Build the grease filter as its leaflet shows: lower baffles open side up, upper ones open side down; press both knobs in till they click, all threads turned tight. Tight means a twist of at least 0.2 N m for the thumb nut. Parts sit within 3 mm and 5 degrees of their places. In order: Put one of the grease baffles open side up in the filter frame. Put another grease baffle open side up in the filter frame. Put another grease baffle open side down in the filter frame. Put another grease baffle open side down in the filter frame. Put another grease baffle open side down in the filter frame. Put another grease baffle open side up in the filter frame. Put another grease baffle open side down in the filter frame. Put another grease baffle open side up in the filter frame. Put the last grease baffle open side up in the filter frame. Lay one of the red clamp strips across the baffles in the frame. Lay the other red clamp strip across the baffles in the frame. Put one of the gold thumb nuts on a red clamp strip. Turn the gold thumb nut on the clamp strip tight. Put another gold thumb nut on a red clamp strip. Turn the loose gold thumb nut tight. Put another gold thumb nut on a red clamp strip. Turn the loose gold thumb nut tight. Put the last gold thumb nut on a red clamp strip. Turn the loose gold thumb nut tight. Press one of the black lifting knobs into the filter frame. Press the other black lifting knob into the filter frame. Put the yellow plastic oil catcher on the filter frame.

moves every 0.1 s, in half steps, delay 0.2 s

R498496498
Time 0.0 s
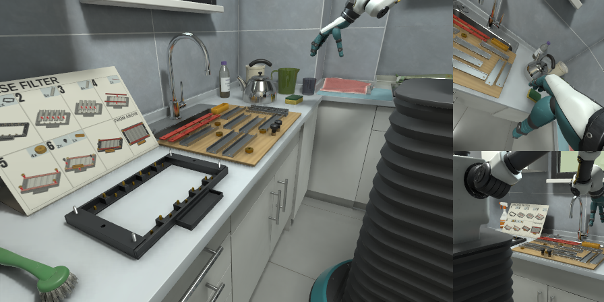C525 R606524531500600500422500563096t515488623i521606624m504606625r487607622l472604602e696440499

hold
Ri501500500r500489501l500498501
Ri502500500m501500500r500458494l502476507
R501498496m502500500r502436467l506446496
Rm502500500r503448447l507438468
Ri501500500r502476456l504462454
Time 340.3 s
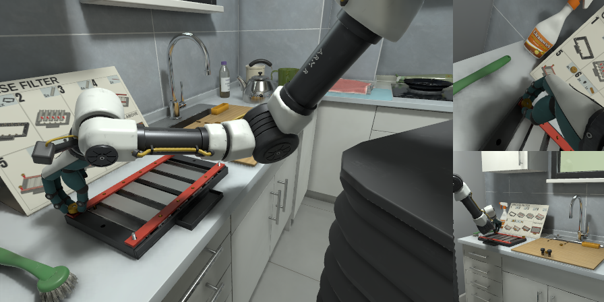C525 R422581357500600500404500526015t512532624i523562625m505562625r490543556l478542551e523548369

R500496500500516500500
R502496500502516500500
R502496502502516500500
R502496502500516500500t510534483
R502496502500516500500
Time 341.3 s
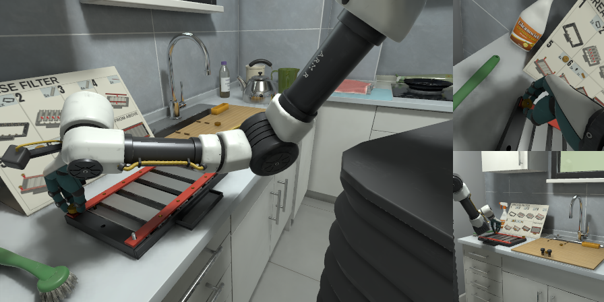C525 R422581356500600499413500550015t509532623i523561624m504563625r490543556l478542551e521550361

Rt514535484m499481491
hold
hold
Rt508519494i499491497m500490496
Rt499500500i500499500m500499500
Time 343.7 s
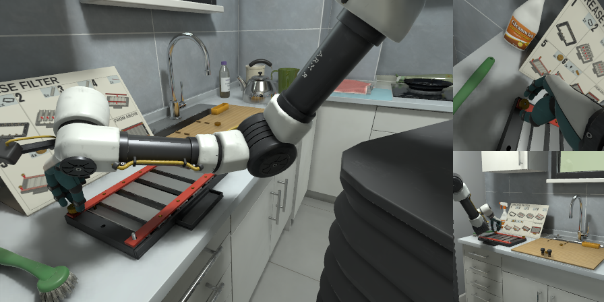C525 R422577357500600500416500555031t514524625i523570625m506570625r490540566l479539560e519550360

R509482495500464500500
R509494493500462500500
R509496495500460500500
R507496495500460500500
R507496495500460500500
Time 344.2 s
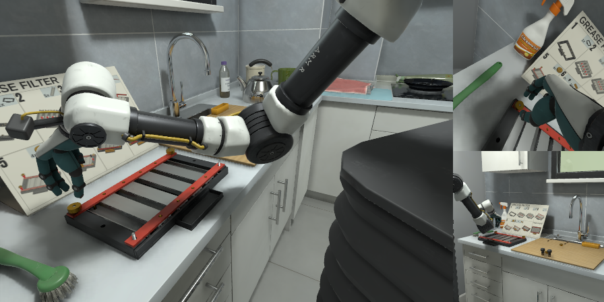C525 R423570356500600500406500534031t514524625i523570625m506570625r490540566l479539560e520547369

R509496493500462500500
R509496493498462500500
R509496493500462500500
R507496495500464500500
R505498495500470500500
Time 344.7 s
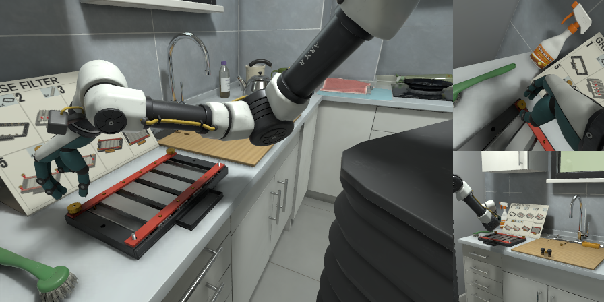C525 R424570355500600500400500502031t514524625i523570625m506570625r490540566l479539560e523542380

R505496497498478500500
R503496496498488500500
R502496498
hold
hold
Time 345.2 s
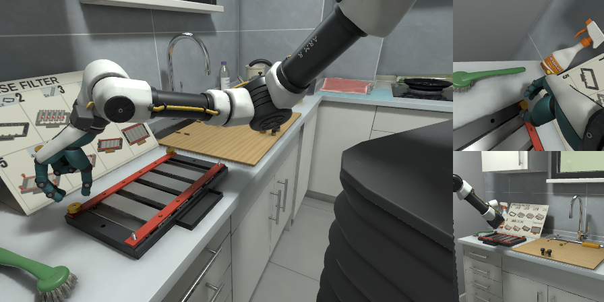C525 R425570354500600500402500480031t514524625i523570625m506570625r490540566l479539560e523537387

hold
B499499497
B496497489
B491493477
B485489464
B480485452
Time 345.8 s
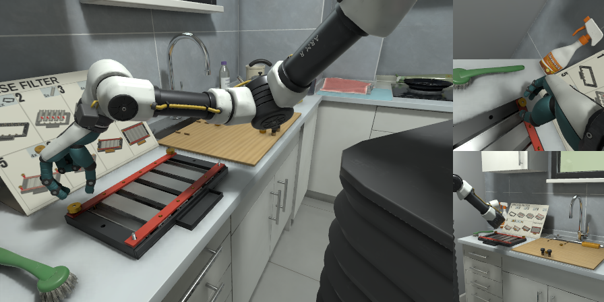C525 R427570358501600500402501482031t514524625i523570625m506570625r490540566l479539560e525537388

B477483442
B473481432
B471479427
B469478423
B468478420
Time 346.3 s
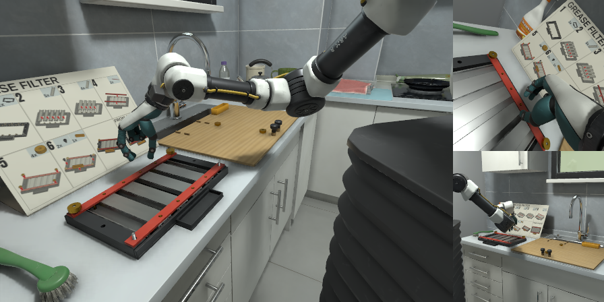C525 R450570400500600499400500502031t514524625i523570625m506570625r490540566l479539560e549537408

B467478419
B469478423
B470479427
B474481434
B477483442
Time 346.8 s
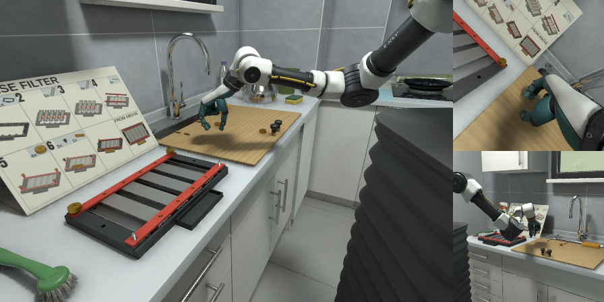C525 R496570448500600499405500530031t514524625i523570625m506570625r490540566l479539560e593537428

B481486453
B486490464
B491493476
B496497489
hold
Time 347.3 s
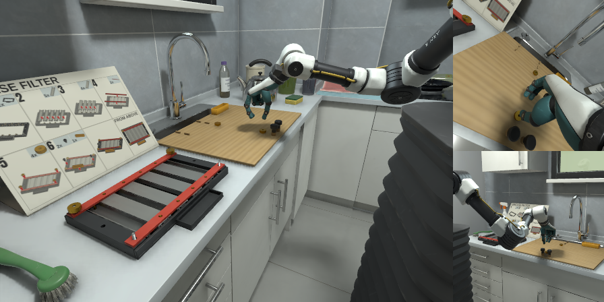C525 R531570471499600499411500546031t514524625i523570625m506570625r490540566l479539560e625537435

hold
hold
hold
hold
hold
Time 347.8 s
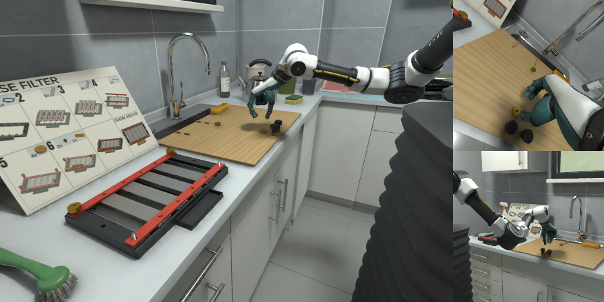C525 R532570472500600499412500547031t514524625i523570625m506570625r490540566l479539560e628537435

hold
hold
R506518497t501499500i500501500m500501500
R512540498502502500500
R512556498
R506554497
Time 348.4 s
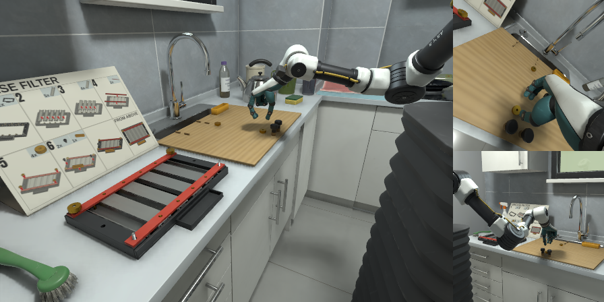C525 R533572472500600499412500547032t515524625i523570625m506571625r490540566l479539560e629537435

R503544496
R503534496t500498500
R505528495t501494501
Rt502492501
Rt503492501
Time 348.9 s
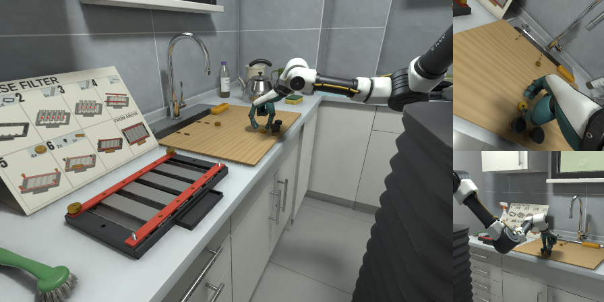C525 R533581473500600501412499548026t513530623i523571625m506571625r490540566l479539560e629542430

Rt503493501
Rt502493500
Rt501506500i500492500m500491500
Rt500510500i500488500m500488500
Rt500504500i500496500m500497500
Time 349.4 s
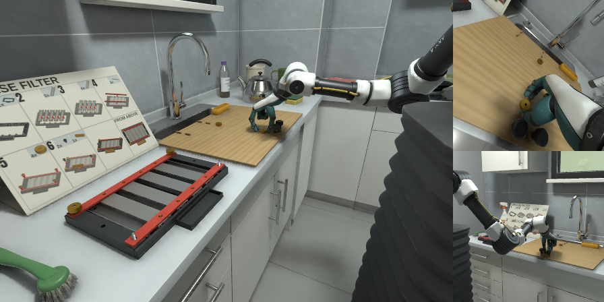C525 R534584473500600500412500548032t515524624i523570625m506571625r490540566l479539560e629543429

Rt500506499i500498499m500499499r500500499l500500499
Rt501511497i499496498m500497498r500500497l500500497
Rt501508498i499496499m500497499
Ri499496499m500497499r500500497
Rt501508497i499495498m500496498r500500497l501501497
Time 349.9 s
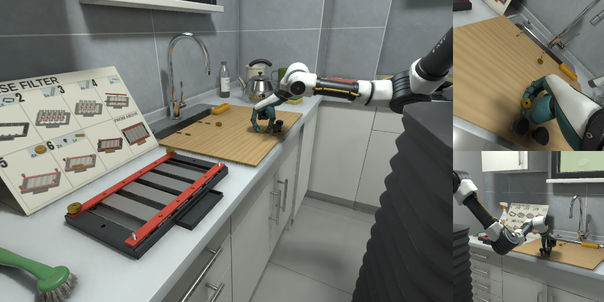C525 R534584472500600500412500548018t515531624i524564625m507564625r490540564l479539558e629543429

Rt501510497i499494498
Rr500500497
Rt501512497i499493498m499495498r500500497l500500498
Rl500500498
R500484498r500501498l500500498
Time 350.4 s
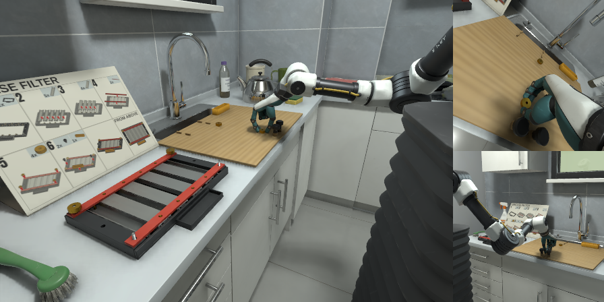C525 R534584472500600500412500548018t515531624i523564625m507563625r490540560l479540554e629543429

R500464498t501512496i499492498m500494498r500501498l500501498
R501438496500496500500t501513496
R501420494500492500500r499501499
R500432488500482500500l500501499
R501460480500472500500t501514496i499492498r499502499
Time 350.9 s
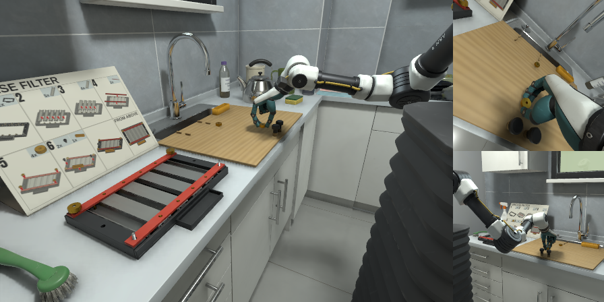C525 R534577472500600500412500547017t515531624i524564625m506563625r491541557l479541552e630540432

R502486474500464500500t501515496i499491498m500494498
R502494472500460500500
R500496472500458500500t501515495m500493497
R500496472500460500500i498491497
R500496474500460500500
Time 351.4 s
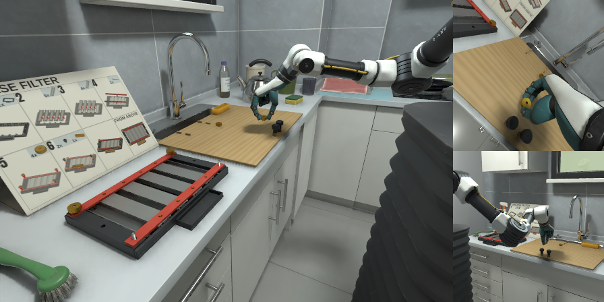C525 R534570467500600500403500523017t515532624i524564626m506563625r490543556l478542551e634531439

R502496474498460500500
R502498474498460500500
R502498472500460500500
R500496472500460500500
R500494472500460500500
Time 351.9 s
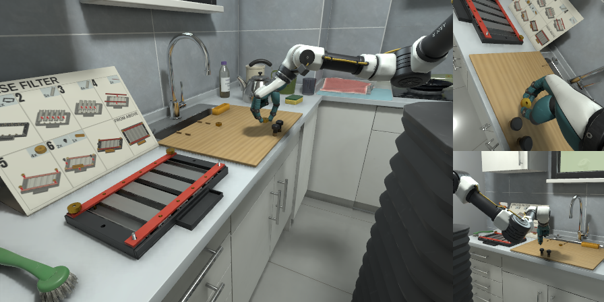C525 R535570461500600500401500490017t515531624i523564625m506563624r490543556l478542551e635527442

R500496472498460500500
R502496472500460500500
R502498472500460500500
R500496472500460500500
R500496474500460500500
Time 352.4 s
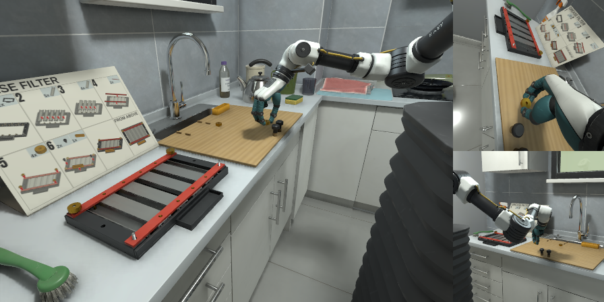C525 R535570455500600500409500458017t515531624i523564625m506563624r490543556l478542551e631528442

R502496474500460500500
R502496474500460500500
R502498472498462500500
R501498476500468500500
R500496482500476500500
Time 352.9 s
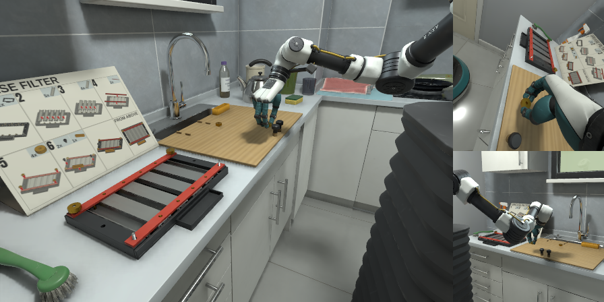C525 R535570449500600500428500430017t515531624i523564625m506563624r490543556l478542551e625531440

R501496490500484500500
R501496494
hold
hold
B500500502
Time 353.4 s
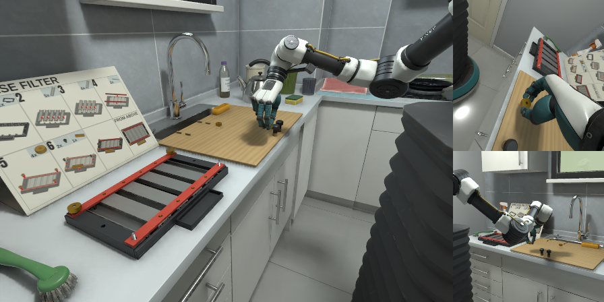C525 R535570446499600500440499420017t515531624i523564625m506563624r490543556l478542551e620534438

B500500511
B500501526
Rt502516495m500494498 B500501542
B500501556
B500501566
B500501570
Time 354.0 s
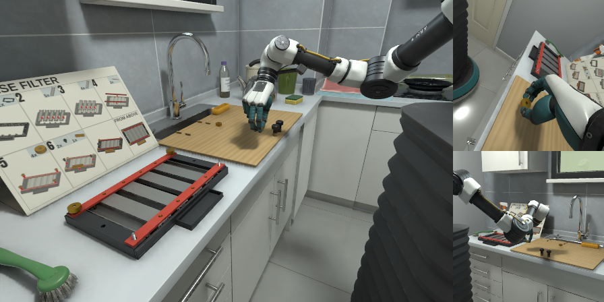C525 R525570439499600500447499415017t515531624i523564625m506563625r490543556l478542551e612534438

B500501572
B500502568
B500502560
B500501548
B500500534
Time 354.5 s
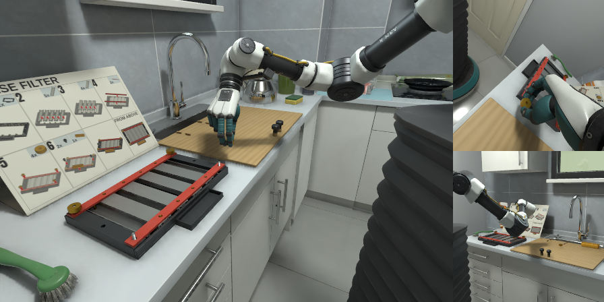C525 R501570413500600499470499405017t515531624i523564625m506563625r490543556l478542551e586534434

B500500517
hold
hold
R506508501500500498500 B500500500
R505520505501500494500
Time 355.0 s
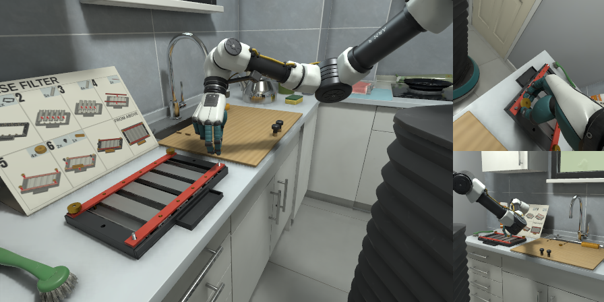C525 R494570403500600499478499403017t515531624i523564625m506563625r490543556l478542551e575534430

R505528505
R504524503503500496500
R504516501
hold
hold
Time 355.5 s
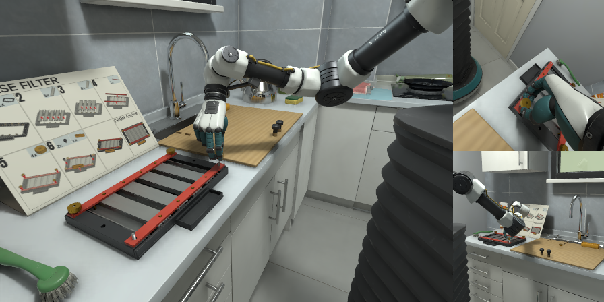C525 R495575404503600500478501403017t515531624i523564625m506563625r490543556l478542551e575536428

hold
R501502496
R501510496498500500500
R501514496
R500514498
hold
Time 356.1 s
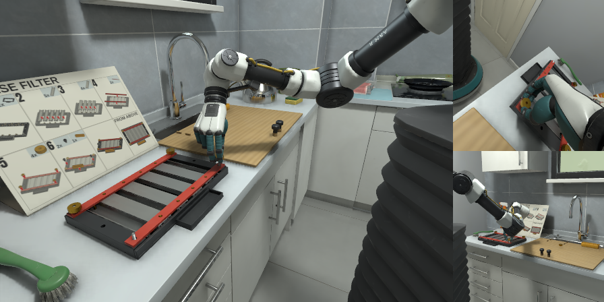C525 R495577404503600500478501403017t515531624i523564625m506563625r490543556l478542551e575537427

hold
R502496498
hold
hold
R503496496501516504500
R505496497501534508500
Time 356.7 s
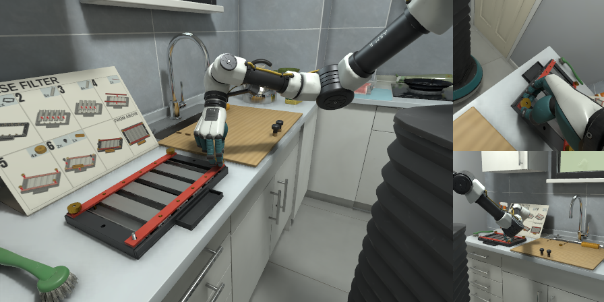C525 R495579404503600500478500403017t515531624i523564625m506563625r490543556l478542551e575537426

R504496499501562506500
R504496499499584504500t503516495
R502496498500598502500
R503496496500600500500
R503498496500602500500
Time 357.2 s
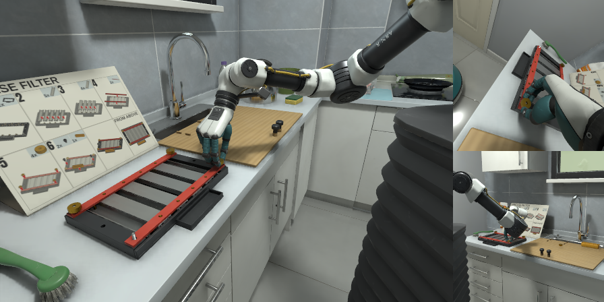C525 R495579404500600500439500421017t515531624i523564625m507563625r490543556l478542551e585535433

R501498496500604500500
R501496496502608502500
R501496496502614500500
R501496496502616500500
R501496496502620500500
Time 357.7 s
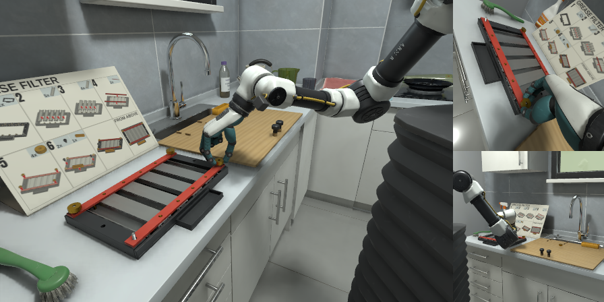C525 R496579404500600500400500494017t515531624i523564625m507563625r490543556l478542551e597546422

R501496496502622498500
R501496496502622498500
R498496498502622498500
R498496498502622498500
R498496498500616498500
